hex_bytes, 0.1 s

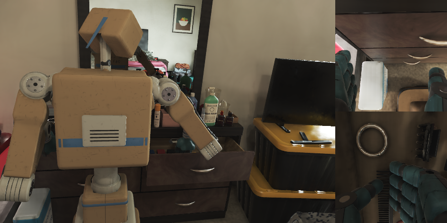R 170 807 1360, 0 100 1, -21 -1 98, 12, tips 0 -31 180, 43 7 184, 14 7 184, -14 7 184, -43 7 184. L -578 707 1175, -12 82 56, 98 1 20, 156, tips 0 97 180, 43 -93 183, 14 -93 183, -14 -93 183, -43 -93 183. Camera 868, 3 33 94, 100 -8 0

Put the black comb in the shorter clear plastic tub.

7E17FC6F080080180BFFF800800800800800800800800800800800800800800800800800800800800800000800800800800800800800800800800800800800800800
